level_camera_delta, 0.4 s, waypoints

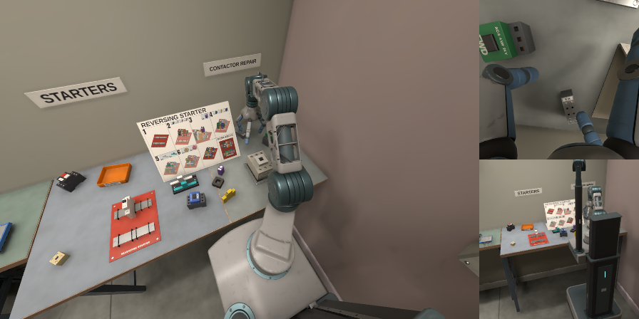R 62 611 718, 0 100 -1, -98 0 20, 90, tips 0 -54 157, 124 0 138, 0 55 157, -124 0 138. Base. Camera 697, 0 78 63, 100 0 0

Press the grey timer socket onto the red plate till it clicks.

R486526530502496500499t500500500i499500500m500500500r500500500 B500500501
